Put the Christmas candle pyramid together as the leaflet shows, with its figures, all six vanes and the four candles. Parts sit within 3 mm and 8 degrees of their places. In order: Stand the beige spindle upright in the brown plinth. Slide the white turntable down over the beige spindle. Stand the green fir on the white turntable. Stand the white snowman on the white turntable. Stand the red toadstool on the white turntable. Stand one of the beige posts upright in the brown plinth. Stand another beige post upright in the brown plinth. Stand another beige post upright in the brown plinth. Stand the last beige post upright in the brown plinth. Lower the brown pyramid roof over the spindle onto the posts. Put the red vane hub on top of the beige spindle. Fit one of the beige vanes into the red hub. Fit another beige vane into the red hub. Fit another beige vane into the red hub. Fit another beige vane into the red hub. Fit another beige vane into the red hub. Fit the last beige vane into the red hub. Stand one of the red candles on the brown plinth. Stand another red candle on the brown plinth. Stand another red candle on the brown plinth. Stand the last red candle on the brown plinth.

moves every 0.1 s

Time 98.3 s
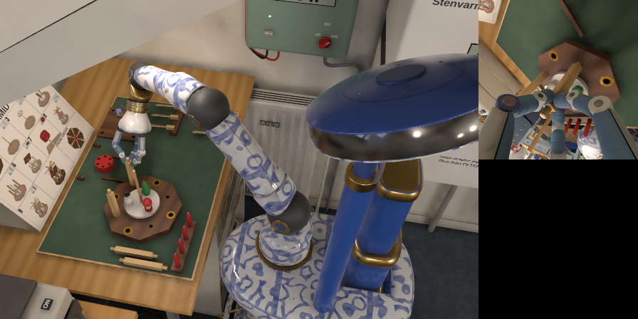C550 R419778481482584448595529513007t500485645i504500640m487508646e482700455

hold
hold
hold
R500498501500499500500
R500497501
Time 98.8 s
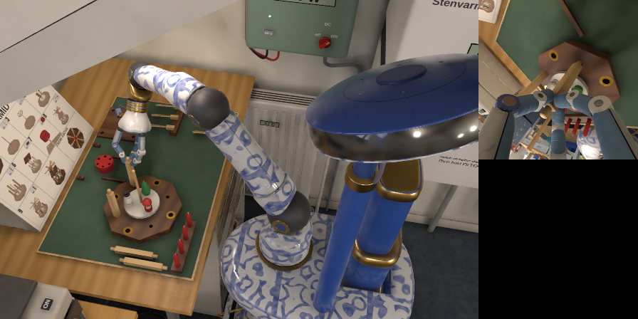C550 R419777481482584448595529514007t500485645i504500640m487508646e482700456

R501495500
R502495499
R502498499
R501502499
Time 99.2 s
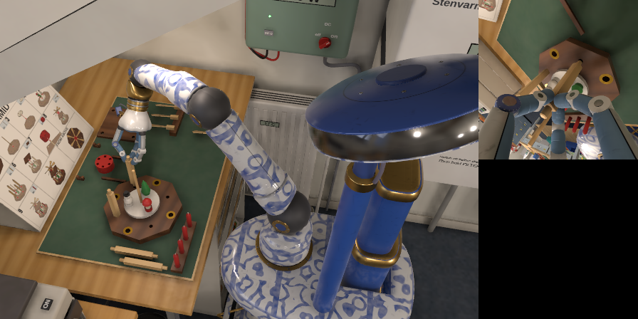C550 R420776481482584448595529514007t500485645i504500640m487508646e483699455

hold
hold
Rt499512494i498499499
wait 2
R501501500
R501503500
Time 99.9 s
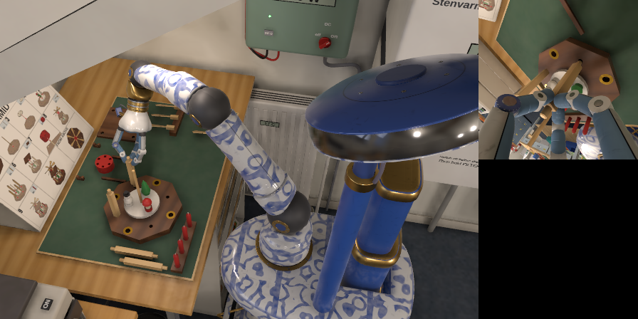C550 R420777481482584448595529514007t500485645i504500640m487508646e483699455

R500503500
R500504500
R500504500
R500505500500500499500
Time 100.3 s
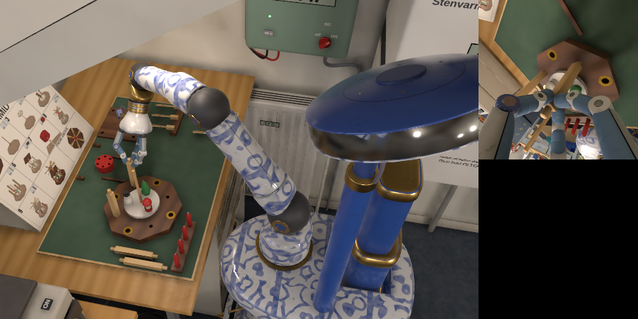C550 R420779481482584448595529514007t500485645i504500640m487508646e482700455

R500505500
R499505500
R499505501
R499505501500499499500
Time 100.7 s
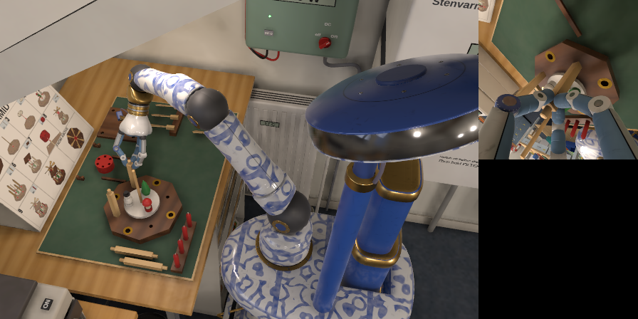C550 R420781481483584448595528514007t500485645i504500640m487508646e481701456

R500503500
hold
R500500500
hold
